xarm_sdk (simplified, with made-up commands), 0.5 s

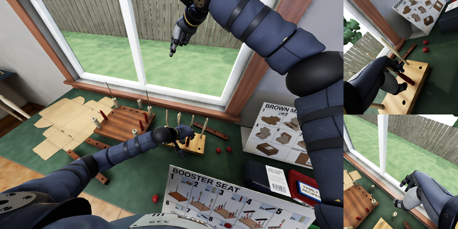R 646 72 491, -1 38 -92, 99 11 3, 25, tips 15 19 124, 15 74 125, 6 43 74, -10 40 66, -22 39 60. L 458 -37 104, 16 -16 -97, -66 71 -23, 30, tips 14 -24 124, 24 -70 125, 6 -69 125, -10 -40 66, -21 -39 59. Base. Head 7 48. Camera 128 9 677, 66 8 -75, 12 -99 0
right.set_servo_cartesian([645.8, 72.2, 491.4, 177.9, -22.5, 97.3])
right.set_gripper_position(223)
right.move_thumb(14.8, 18.6, 123.9)
right.move_index(14.7, 74.5, 125.3)
right.move_middle(6.5, 43.1, 73.8)
right.move_ring(-9.7, 39.9, 65.9)
right.move_little(-21.6, 38.8, 59.8)
left.set_servo_cartesian([457.7, -36.9, 103.6, -166.9, 0.1, -137.0])
left.set_gripper_position(268)
left.move_thumb(14.5, -24.1, 124.4)
left.move_index(23.9, -69.6, 125.5)
left.move_middle(5.9, -69.2, 125.2)
left.move_ring(-9.5, -40.1, 65.6)
left.move_little(-21.5, -38.8, 59.5)
base.move(0.0, 0.0, 0.0)
head.move(6.9, 48.5)

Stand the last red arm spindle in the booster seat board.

right.set_servo_cartesian([645.9, 72.4, 491.3, 177.8, -22.5, 97.3])
right.set_gripper_position(225)
right.move_thumb(14.9, 18.5, 123.9)
right.move_index(14.5, 74.5, 125.3)
right.move_middle(6.5, 43.9, 73.0)
right.move_ring(-9.8, 40.3, 66.2)
right.move_little(-21.1, 39.3, 59.4)
left.set_servo_cartesian([461.4, -42.5, 75.6, -167.2, -0.3, -137.1])
left.set_gripper_position(269)
left.move_thumb(14.6, -23.9, 124.4)
left.move_ring(-9.5, -40.1, 65.8)
left.move_little(-21.3, -38.8, 59.5)
